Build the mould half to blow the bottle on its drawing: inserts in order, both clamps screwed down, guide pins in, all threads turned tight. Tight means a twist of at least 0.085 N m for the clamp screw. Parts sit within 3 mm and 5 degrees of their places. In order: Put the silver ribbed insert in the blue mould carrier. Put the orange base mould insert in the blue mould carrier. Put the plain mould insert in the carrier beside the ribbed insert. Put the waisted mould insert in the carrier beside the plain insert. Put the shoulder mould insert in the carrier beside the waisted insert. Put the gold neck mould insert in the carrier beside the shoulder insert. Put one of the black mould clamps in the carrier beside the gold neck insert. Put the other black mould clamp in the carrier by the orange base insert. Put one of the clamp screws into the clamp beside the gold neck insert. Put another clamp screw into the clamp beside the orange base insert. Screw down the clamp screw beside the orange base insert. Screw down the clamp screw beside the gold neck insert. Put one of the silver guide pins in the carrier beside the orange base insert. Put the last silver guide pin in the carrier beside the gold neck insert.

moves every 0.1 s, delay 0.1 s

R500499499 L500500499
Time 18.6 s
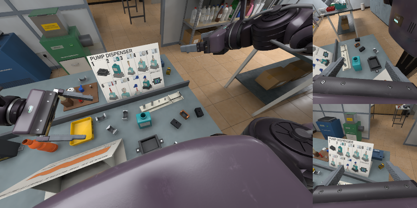C556 R536550357444546569575494565110e627537258 L451572288585551515507518402110e375549200 E479557

E510498
E534494
E561490
E576488
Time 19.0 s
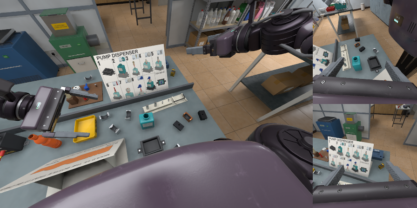C555 R551551351453547575583494556110e629537242 L457572294586551505495518402110e372550215 E486555

E568489
E543493
hold
hold
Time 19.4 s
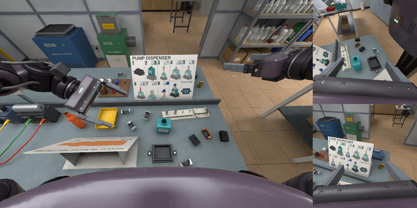C553 R576551336471547584593494535110e628538212 L472573302585551485472518406110e371550245 E500553

hold
hold
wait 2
R500499498 L500498498
R500494498e500495500 L500494498e500495501
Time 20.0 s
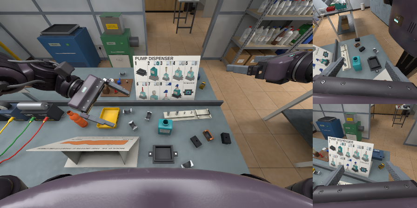C553 R577551336472547584594494535110e627538211 L473572302585551484472518406110e371550246 E500553

R500487499e500487501 L500487499e500488501
R500480499e501483503 L500481499e500484502
R500477499e502483504 L499476499e500483502
R500478499e501482503 L500479499e500482502
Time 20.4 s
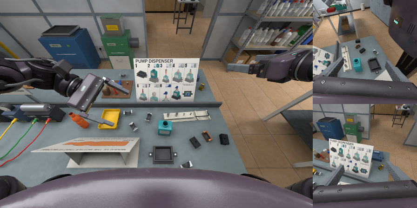C553 R577550336472546584594494535110e627538212 L473571302585551484472518406110e371550246 E500553

R500481499e501482502 L500481499e500483502
R500481499e501482501 L500481499e500483501
R500482498e501483501 L500483498e500484501
R500481498e501482501 L500481498e500482501
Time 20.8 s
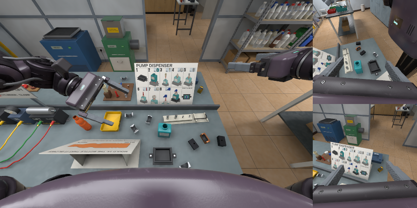C553 R577549336472547584594494534110e628538212 L473570302585551485472518406110e371550246 E500553

R499480499e500479501 L500480498e500480501
R500483499e500481501 L500481499e500482501
R500483499e501484501 L499483499e500484502
R500483499e501482501 L500484499e500483501
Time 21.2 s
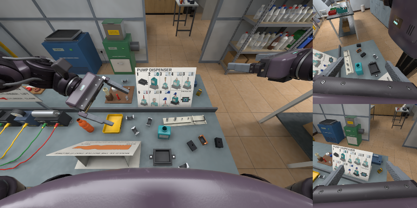C553 R577550336472547584594494535110e628538212 L473571302585551484472518406110e371550247 E500553

R500487498e500481499 L500488499e500482500
R500494498e499489500
hold
hold
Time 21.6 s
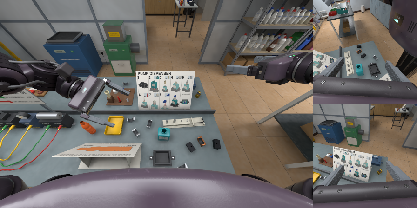C553 R577552336472547584594494534110e627538211 L473573302585551484472518406110e371550246 E500553

L500498499
hold
R500500498 L500499499500500500460
R499504498499500499500 L499502500499498502500
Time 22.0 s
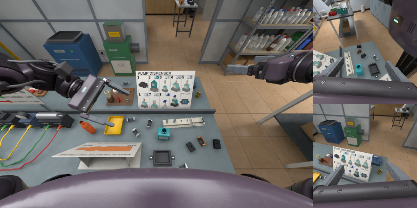C553 R577551336472547584594494535110e627538211 L473573302585551484472518406110e371550246 E500553

R498511498497500498500 L498506502497496504500
R497523498494501497500 L496513507493493507500
R496535498492501496500 L494520512490488511500
R495546498489501494500 L493526515487484514500
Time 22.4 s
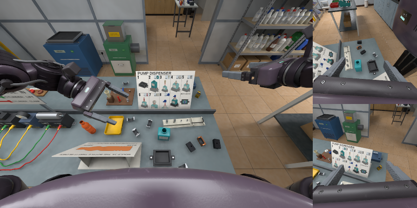C553 R576562336475555580594493534110e628537215 L471578305580558488482506402086e372552251 E500553

R494554497487502493500 L492530517485481516500
R494557496487502493500 L491533518486479517500
R495558496487502493500 L491534518487477517500
R495557495486502492500 L491533518488476516500
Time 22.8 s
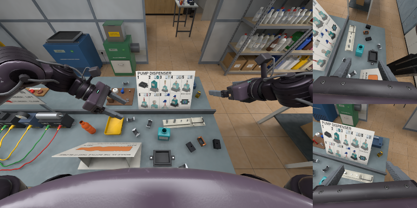C553 R573587334484572568594490534110e632540230 L467593314566575497515483403070e374557260 E500553

R494556495486501492500 L490534518489475515500e507503519
R494556495487501493500 L490535518491474514500e506499516
R495556495487502493500 L490535518493473513500e507499517
R495555495487502493500 L489535518494472512500e507501516
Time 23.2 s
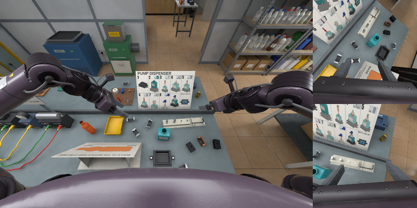C553 R571613333494586551593486534110e632556250 L463609322547588507556476421070e377558267 E500553

R495551496488502493500e486533538 L489535519495472511500e509502518
R495544496490501494500e487521532 L490537519497471511500e512506519
R496534496492501495500e489512525 L490537518499471510500
R498522496495501497500e491506517 L490537517500471509500
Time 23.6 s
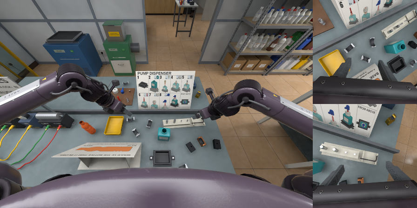C553 R569633331503593537592483535110e627566263 L458626331526595518588485455070e381561274 E500553

R499511497497500498500e495501511 L490537518501470508500
R500504498e497501506 L490538518503470507500
L490538517505471507500
L492533514505475505500
